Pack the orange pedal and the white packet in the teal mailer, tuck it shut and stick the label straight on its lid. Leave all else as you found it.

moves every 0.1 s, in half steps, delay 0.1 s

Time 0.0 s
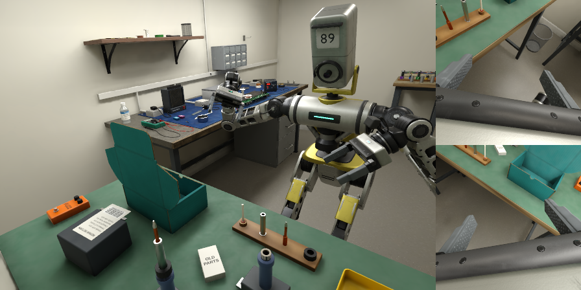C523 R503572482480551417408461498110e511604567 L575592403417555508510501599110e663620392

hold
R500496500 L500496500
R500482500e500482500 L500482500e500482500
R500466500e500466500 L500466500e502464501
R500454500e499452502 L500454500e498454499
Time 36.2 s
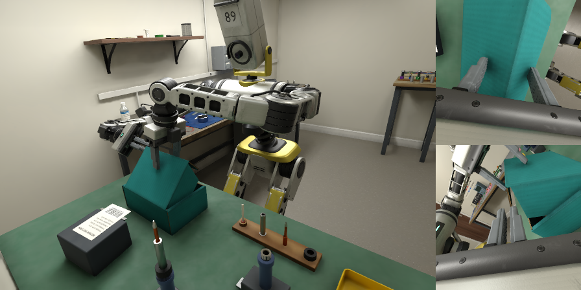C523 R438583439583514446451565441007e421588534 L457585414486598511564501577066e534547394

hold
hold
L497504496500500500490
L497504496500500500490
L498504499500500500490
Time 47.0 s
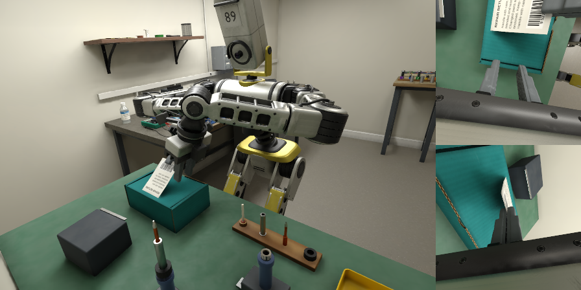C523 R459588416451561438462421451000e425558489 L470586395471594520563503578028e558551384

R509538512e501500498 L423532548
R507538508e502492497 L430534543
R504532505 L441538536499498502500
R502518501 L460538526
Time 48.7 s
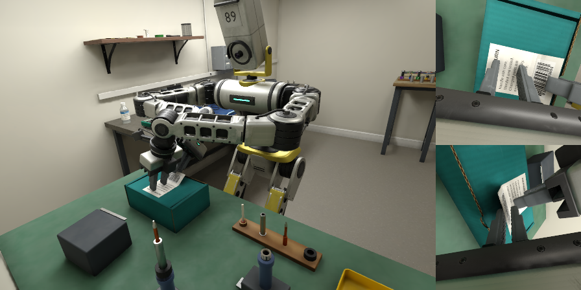C523 R462597419451561438462421452010e426558489 L450600407471594519562503578029e537556391

R489458544506500490500e480448539
R465456551512502484500e463468571 L502502501
R440460549514502478500e458482596 L503482504
R425470545515502474500e457496614 L514472519
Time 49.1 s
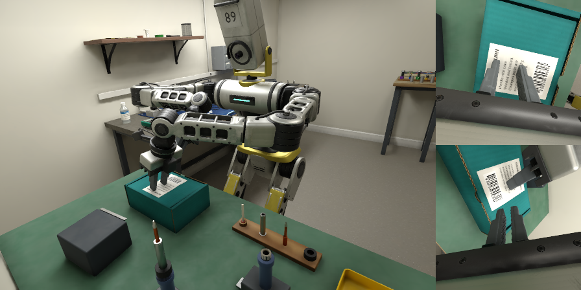C523 R457588429457569442455428448010e421549497 L450600408471594519562503578028e537557391

R418478544516502472500e466510614 L535478545
R413484541517504473500 L538500547
R414484539517504473500 L522522526
R414484539517502473500 L507530508
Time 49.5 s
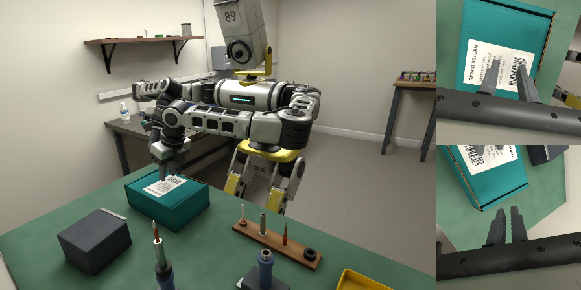C523 R439583438471583452440445441010e414549521 L456597415471594519562504578028e541555389

R414484539517502473500 L502526501
R426484534514502476500 L501516498
R443488528511502481500
R463494516509502489500 L500500500
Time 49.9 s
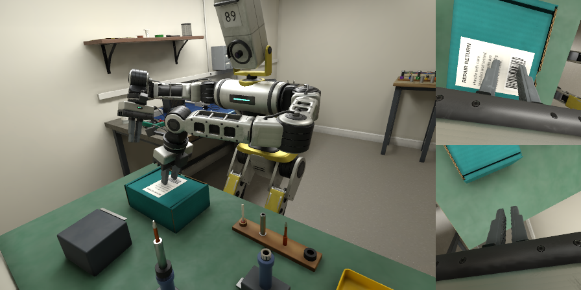C523 R422579446488592462431465437010e414550534 L456601416471594519562504578028e542557389

R485498506 L502484501
R497498501501500498500 L502476501
R502498501500500500500 L500482500
hold
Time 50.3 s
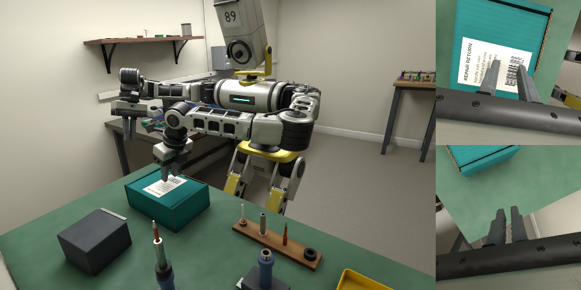C523 R419578448492593464429469437010e414550535 L457598416471594519562503578028e542556389

hold
L500500500
R500502500500500500540 L505490496500500500540
R500502500500500500540 L512474491500500500540
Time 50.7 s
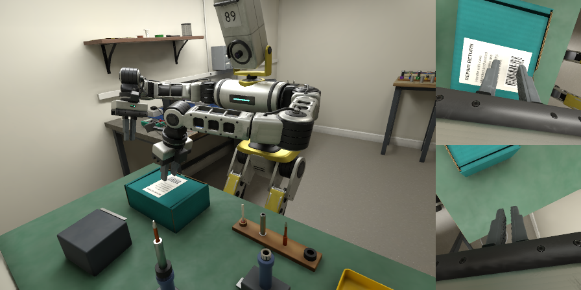C523 R419578448491593464429469437010e414550535 L457598416471594519562503578028e542555389

R500500500500500500540 L520452484500500500540
R500500500500500500540 L530434475500500500540
R500500500500500500540 L534424471500500500533
R500500500500500500527 L536422472
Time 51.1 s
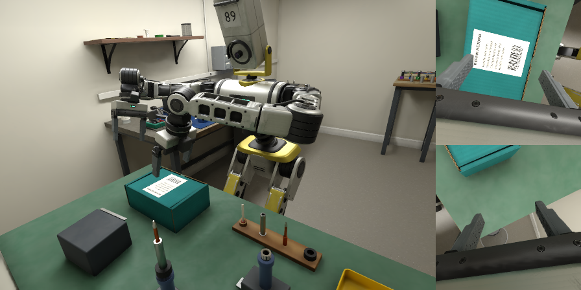C523 R419578448491593464429469437092e414550535 L462586411471594519562503578110e546551388

L532432476
L524448481e519470499
L514468487
L505486496
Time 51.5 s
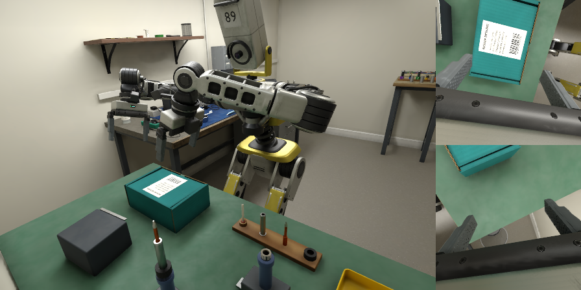C523 R419579448491593464429469437110e414550535 L468572407471594519562503578110e551544387

hold
hold
hold
hold
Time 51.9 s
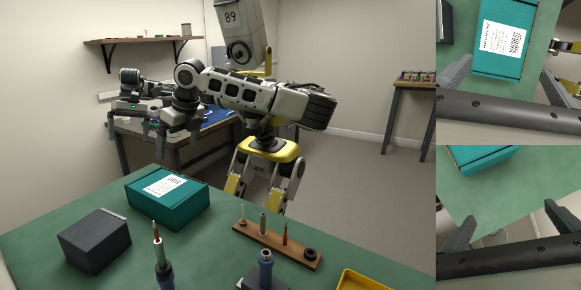C523 R419578448491593464429469437110e414550535 L468571406471594519562503578110e552543387

hold
hold
hold
hold
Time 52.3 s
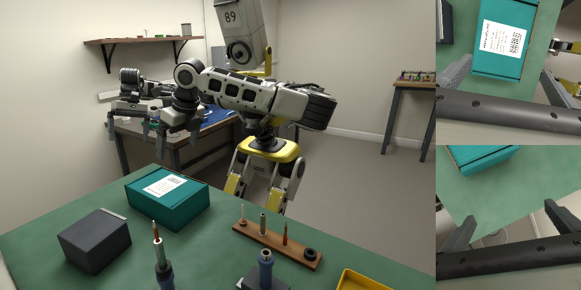C523 R419578448491593464429469437110e414550535 L468571406471594519562503578110e552543387

done
